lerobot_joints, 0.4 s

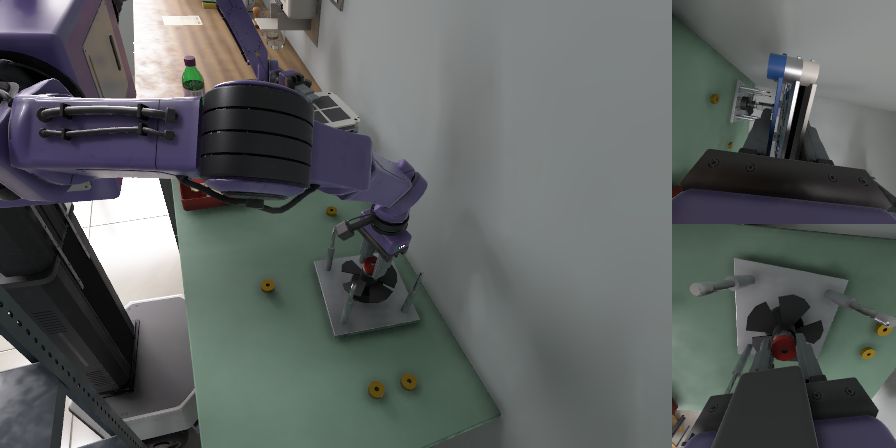R joints 112 31 36 85 -44 -62 31, 559 -243 104, 0 1 -100, 33 -94 -1, 34. L joints 115 47 11 98 -133 78 -93, 529 210 203, 44 -90 -1, 1 0 100, 36. Torso joints 815. Base. Camera 288 -655 696, 27 64 -71, 96 -27 13
{"right_j1.pos": 112.0, "right_j2.pos": 30.8, "right_j3.pos": 35.8, "right_j4.pos": 84.6, "right_j5.pos": -44.3, "right_j6.pos": -61.5, "right_j7.pos": 31.5, "right_grip.pos": 36, "left_j1.pos": 114.8, "left_j2.pos": 46.6, "left_j3.pos": 11.1, "left_j4.pos": 97.9, "left_j5.pos": -132.9, "left_j6.pos": 77.6, "left_j7.pos": -92.5, "left_grip.pos": 38, "t1.pos": 815.0, "forward.pos": 0.0, "left.pos": 0.0, "turn_left.pos": 0.0}

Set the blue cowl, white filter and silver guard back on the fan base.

{"right_j1.pos": 117.5, "right_j2.pos": 23.4, "right_j3.pos": 24.6, "right_j4.pos": 85.5, "right_j5.pos": -33.9, "right_j6.pos": -53.2, "right_j7.pos": 80.7, "right_grip.pos": 0, "left_j1.pos": 114.9, "left_j2.pos": 46.8, "left_j3.pos": 11.2, "left_j4.pos": 98.1, "left_j5.pos": -132.9, "left_j6.pos": 77.7, "left_j7.pos": -92.7, "left_grip.pos": 0, "t1.pos": 814.9, "forward.pos": -0.1, "left.pos": 0.0, "turn_left.pos": 0.0}
